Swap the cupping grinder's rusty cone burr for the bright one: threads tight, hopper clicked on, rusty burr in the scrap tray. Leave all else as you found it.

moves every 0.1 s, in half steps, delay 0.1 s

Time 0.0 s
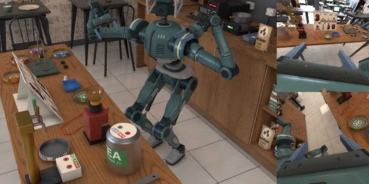C529 R458658709546561436411531466110e422682791 L555644657412543479481510598110e632689655

hold
R500496500 L500496500
R500486500e500486500 L500486500e500486500
R500472500e500470500 L500472500e500472500
R500458500e500460500 L500458500e500458500
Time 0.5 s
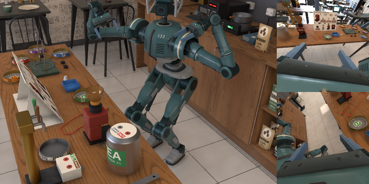C529 R458655709546561436411531466110e422681790 L555642657412543479481510598110e632688655

R500448500e499452496 L500448500e502448499
R500450500e499454496 L500450500e502450499
R500460500e499460498 L500460500e500460500
R500464500e500462500 L500462500e500462500
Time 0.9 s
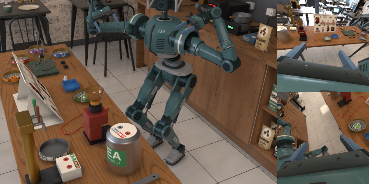C529 R458647709546561436411531466110e422672790 L555633657412543479481510598110e633678655

R500464500e500464500 L500462500e500464500
R500460500e500460500 L500460500e500462500
R500456500e500456500 L500458500e500458500
R500460500e501458502 L500460500e500460500
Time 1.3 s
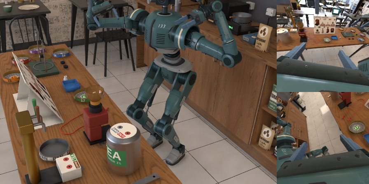C529 R458637709546561436411531466110e422664790 L555624657412543479481510598110e633670655

R500460500e501460502 L500460500e500460500
R500458500e500458500 L500458500e500458500
R500458500e500458500 L500460500e500460500
R500462500e500462500 L500462500e500462500
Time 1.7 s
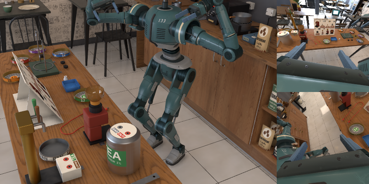C529 R458629709546561436411531466110e422655790 L555615657412543479481510598110e633661655

R500470500e501468504 L500470500e498472501
R500484500e500478506 L500482500e496484501
hold
hold
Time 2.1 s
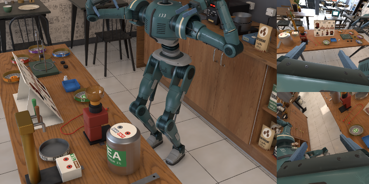C529 R458624709546561436411531466110e422648791 L555610658412542479481510598110e632655655

hold
hold
hold
R500498500 B500501500
B501503499
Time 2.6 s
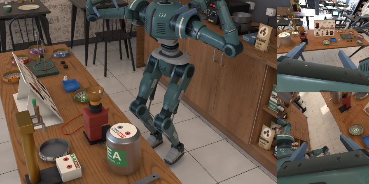C529 R458624709546561436411531466110e422648791 L555610657412543479481510598110e632655655

B503505498
B505508497
B506511496
B507514496
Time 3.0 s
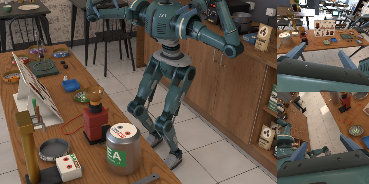C529 R459624707545561435411531467110e423648789 L555610655412543479482510598110e632655652

B508517495
B510520494
B512522493
B513524492
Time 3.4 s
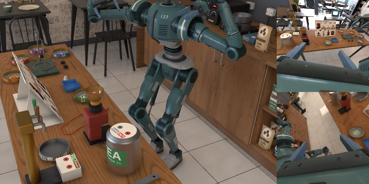C529 R460624701545561435410531468110e426648784 L556610648412543481483510598110e633655644

B514526491
B514528490
B516531490
B517533490
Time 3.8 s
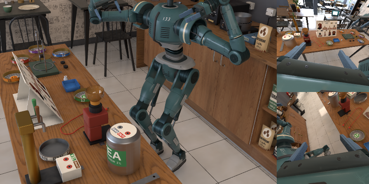C529 R462624692543561434410531470110e430648776 L557610637411543483486510598110e634655630

B518534489
B518535488
B519537488
B520539488
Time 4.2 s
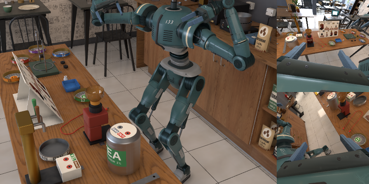C529 R465624680541561432409531473110e435648764 L558610621411543486489510599110e634655613

B521540487
B521540487
B522540487
B522541487
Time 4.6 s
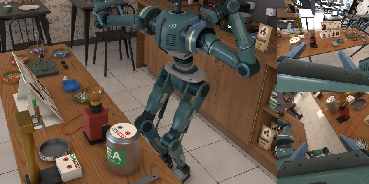C529 R468624663538561431408531477110e441648751 L558610601410543489493510599110e634655592

B522542486
B522542486
B522541486
B521541487
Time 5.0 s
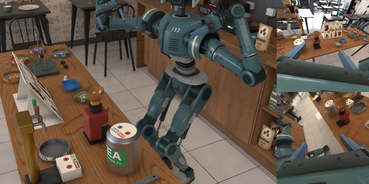C529 R470624648535561429407531481110e446648736 L558610582410543493497510599110e633655570

B521541487
B521540487
B521539487
B520538487
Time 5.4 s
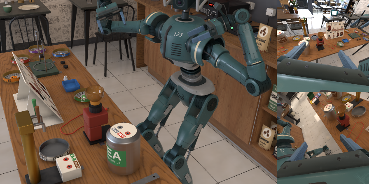C529 R471623634533561428406531484110e451648722 L557610566410543496500510600110e631655549

B519537488
B518535489
B518534489
B517532489
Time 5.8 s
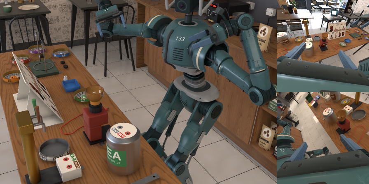C529 R472624619530561427406531487110e455648709 L555610547410543499504510599110e629655529

B516530490
B514528491
B513526492
B512524492
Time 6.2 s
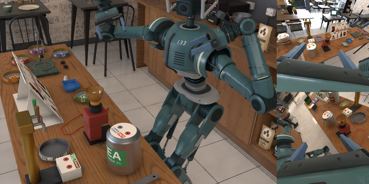C529 R472624608528561426405531490110e458648698 L553610534410543502507510599110e627655513

B511521493
B510519494
B509516495
B507513496
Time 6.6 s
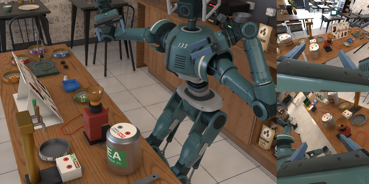C529 R472624600526561426405531492110e459648690 L551610525410543504509510599110e625655502

B505510496
B504508497
B503505498
hold
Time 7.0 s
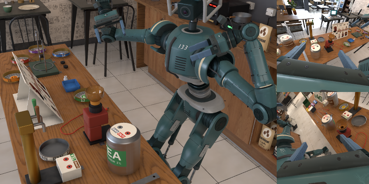C529 R472624597526561425405531493110e460648686 L550610521410543505510510599110e623655496

hold
hold
hold
hold
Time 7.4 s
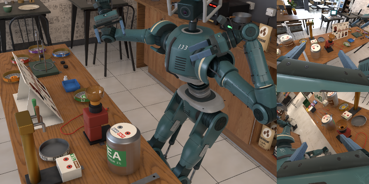C529 R472624597526561425405531493110e460648686 L550610520410543505510510599110e623655496

R486526471498510507500
R474554443495518512500
R465574422494524516500
R461576417494526518500
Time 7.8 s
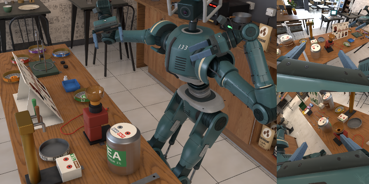C529 R469629591518561423404527498110e460650685 L550610520410543505510510599110e623655496

R461578417495528520500
R461578417497528519500
R459580418499528519500
R460578420499528519500
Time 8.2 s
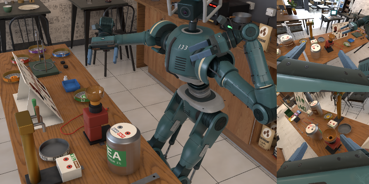C529 R461645574495560420402514516110e460656679 L550610520410543505510510599110e623655496

R464572427501528518500
R469560438500524516500
R482536463501514510500
hold
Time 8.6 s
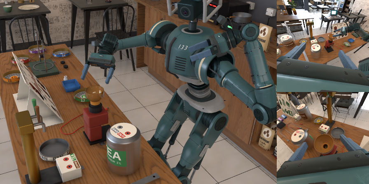C529 R453660558472558423406501535110e460662668 L550610520410543505510510599110e623655496

R498500501
hold
hold
hold
R499522490
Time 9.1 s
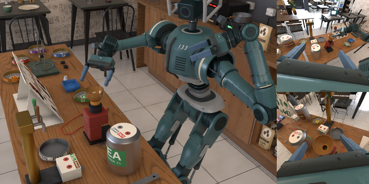C529 R453661557471557424407500536110e460662667 L550610520410543505510510599110e623655496

R499546480
R497562474
R497562474
R496550476
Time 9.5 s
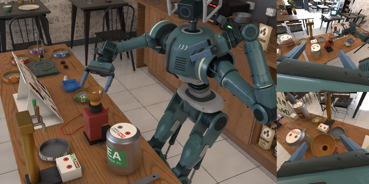C529 R453667555471558424407500536110e461666665 L550610520410543505510510599110e623655496

R495536483
R497518490
hold
hold
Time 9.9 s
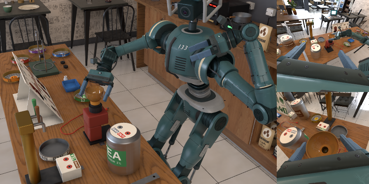C529 R452677550471558424407500536110e463670663 L550610520410543505510510599110e623655496

hold
R498500501500500500464
hold
hold
hold
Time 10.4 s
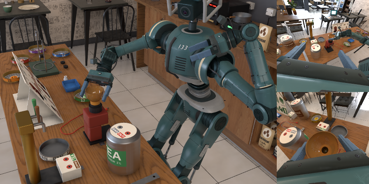C529 R452677550471557424407500536096e463670663 L550610520410543505510510599110e623655496

hold
hold
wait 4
R500488500
R500474500
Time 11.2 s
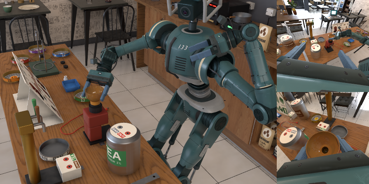C529 R452677550471557424407500536082e463670663 L550610520410543505510510599110e623655496

R500458500
R502462501
R500476500
hold
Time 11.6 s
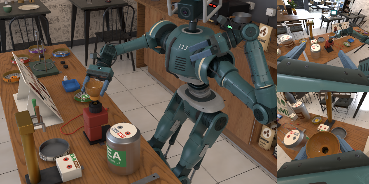C529 R452670550470558424407500536082e461667662 L550610520410543505510510599110e623655496

hold
hold
R480510532500504500500 L475514484502512508472
R457522563500508500500 L448528466504526515500
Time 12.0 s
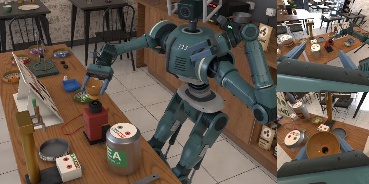C529 R452669550471558424407500536082e461667662 L550610520410543505510510599110e623655496

R440530584500510500500 L426540456507532519500
R439530589500510500500 L419542453507532519500
R438534593500510500500 L414548457509528516500
R439540591500510500500 L411552462507522512500
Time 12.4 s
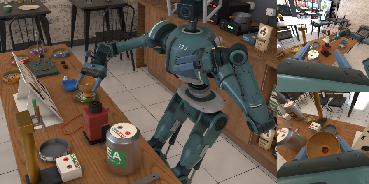C529 R441675566466557426409500542082e463669678 L537618512408531525529508595082e620668498

R440550586500510500500e527498584 L406556467506514509500
R442554584500512500500e528496575 L405558471505508505500
R443564581500512500500e531498568 L403560476504502499500
R448570576500512500500 L400562483500496494500
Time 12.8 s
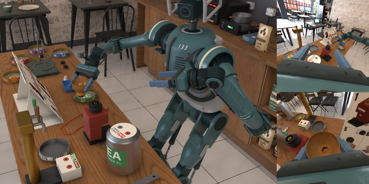C529 R427686586459557429413500549082e468669695 L515631504411524538540505591082e617671498

R453578571500512500500 L402564489499488490500e479452477
R455580564500510500500 L405564492498482486500e461470477
R459586556500510500500 L404564497497476482500e437494480
R463590549500510500500 L404564503496470478500e415510483
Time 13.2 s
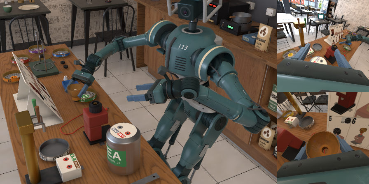C529 R417702600454557432417500556082e474670705 L495645502410532530533503595082e612663493

R478588535 L409562508496468478500
R489576520500504500500 L416558510498466478500
R496556507 L420556509500464475500
R498536501 L419556507500464475500
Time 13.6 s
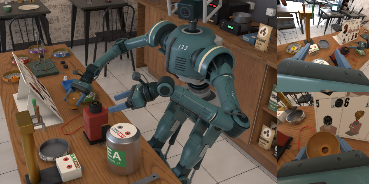C529 R413719606452557434419500559082e478674707 L477659504412547510512501599082e594667491

R498518501 L420556509502464477500
L422556510502466477500
L426552511505468478500
L434546509505470480500
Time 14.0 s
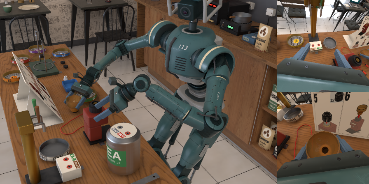C529 R413722607451557434420500559082e478676706 L460671506422561490488501599082e571671495

L460530505503480487500
L484512502
hold
hold
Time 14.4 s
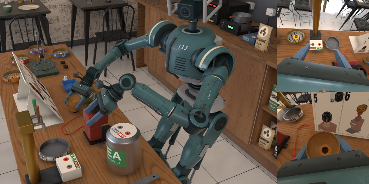C529 R413722607451557434419500559082e478676706 L453676507428567483477500597082e558671500

R500504500500500500528
hold
hold
hold
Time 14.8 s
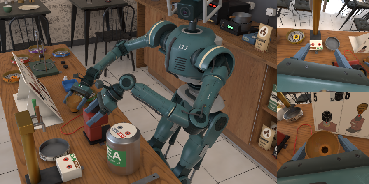C529 R413723607451557434419500559101e478677706 L453676507428567483477500597082e558671500

hold
hold
R505484505 L501500512492510494500
R512450513 L500502537477532477500
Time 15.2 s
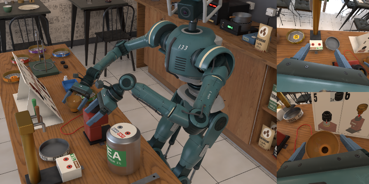C529 R413723607451557434419500559110e478677706 L453676507428567483477501597082e558671500

R516424523 L500502562463552462500
R517418524 L499504575459564455500
R515436519 L502504578461570455500
R508466508 L502504576463574456500
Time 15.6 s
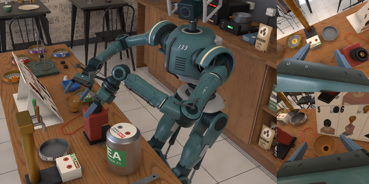C529 R416708611451557434420500559110e479670712 L453677520443581489518525595082e550664501

R502490501 L502502576466576457500
L502502576470578458500
L504502576477580459500e438466554
L504502576481584460500
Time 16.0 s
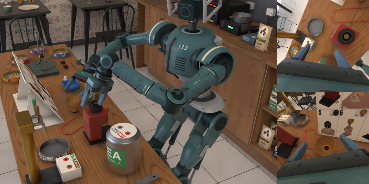C529 R417705612451557434420500559110e480668714 L454677535466594495572529563082e537653509

L504502576486586462500
L504504576490586463500e449450563
L503516565496574468500e458462559
L502534545498552478500
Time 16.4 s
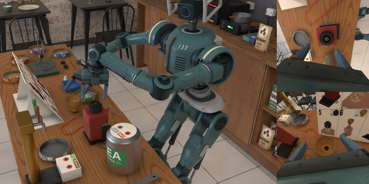C529 R417705611451557434420500559110e480668714 L454678551492600500599508507082e526646521

L500542525499528488500
L500526508499512496500
hold
hold
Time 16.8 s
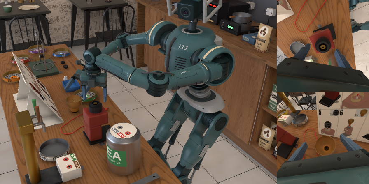C529 R417705611451557434420500559110e480668714 L454684556500600500599500488082e522645528

hold
L500524500
L500546500
L500554500
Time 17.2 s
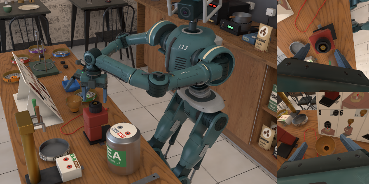C529 R417705612451557434420500559110e480668714 L454687556500600500599500488082e522646528

L500540500
L500524500
hold
hold
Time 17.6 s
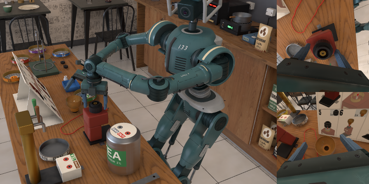C529 R417705612451557434420500559110e480668714 L454694556500600500599500488082e523650527

hold
L500500500502500499467
hold
hold
hold
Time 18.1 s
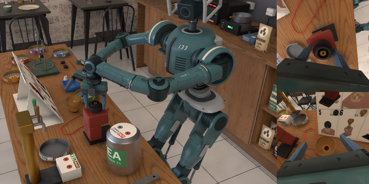C529 R417705612451557434420500559110e480668714 L454694555500600500599500488070e523650527

hold
hold
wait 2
L500500500500454500500
L500498500500406500500
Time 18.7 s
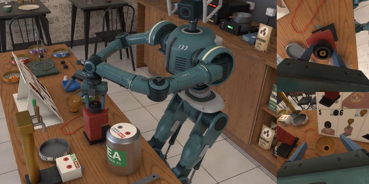C529 R417705611451557434420500559110e480668714 L455694555500600500599500488059e523651527

L500498500500384500500
L500498500500384500500
L500498500502382499500e496514507
L500498500502382499500
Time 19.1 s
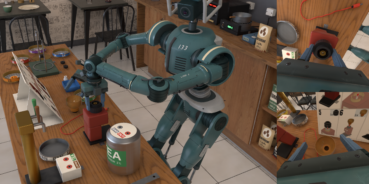C529 R417705611451557434420500559110e480668714 L454694555500600500582500557059e523651527

L500498500502382499500
L500498500502382499500
L500498500504382499500
L500498500504382499500
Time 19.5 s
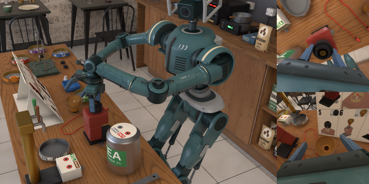C529 R417705612451557434420500559110e480668714 L455694555500600499512501599059e522654528

L500498500504382501500e499500498
L500498500504382501500
L500498500504384501500
L498498501504384501500e501498498
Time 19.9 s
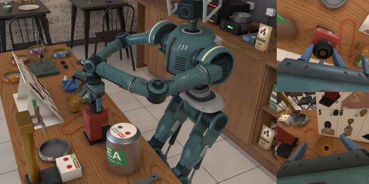C529 R417706612451557434420500559110e480668714 L455694555501600499434502575059e522654529

L498498501505382503500
L498498501503382503500
L498498501503382503500
L498498501503390503500
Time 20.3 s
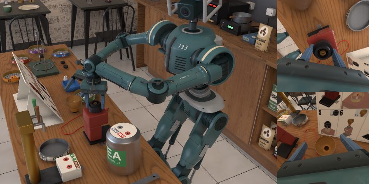C529 R417705612451557434420500559110e480668714 L455694555501600499400501502059e522655529

L498498501501428504500
hold
hold
hold
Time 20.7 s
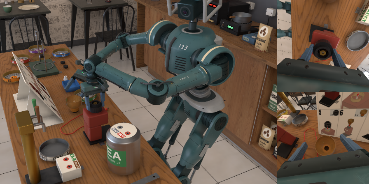C529 R417706611451557434420500559110e480668714 L455694555501600500413501451059e522656530

hold
L498498501501546504511
L498498501501592504500
L500500500499614502500
L502502499499614502500
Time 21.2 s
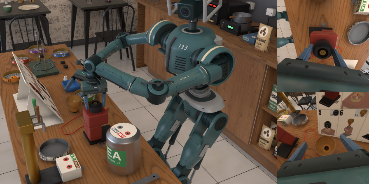C529 R417705611451557434420500559110e480668714 L454693556501600500405501470065e522655529

L500502500500614500500
L500500500500614500500
L500500500498616501500
L500500500499616502500
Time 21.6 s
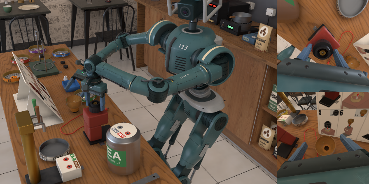C529 R417705611451557434420500559110e480668714 L454693556500600500418500557070e522652528

L500500500500616500500
L500500500500614500500
L500500500500614500500
L500500500500616500500
